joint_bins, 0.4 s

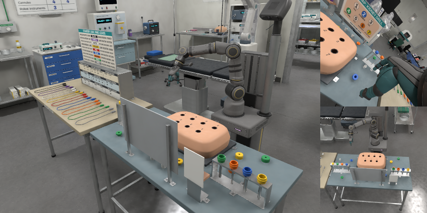R joints 30 -1 -33 101 34 63 -69, 323 -302 265, 0 0 -100, 100 -9 0, 42, tips 13 2 105, 13 76 105, 5 36 62. Torso joints 471. Base. Camera 1370 760 757, -60 -69 -40, -74 67 -4

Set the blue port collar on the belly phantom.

126 168 138 141 169 80 107 132 128 128 128 128 128 128 128 128 128 128 128 128 128
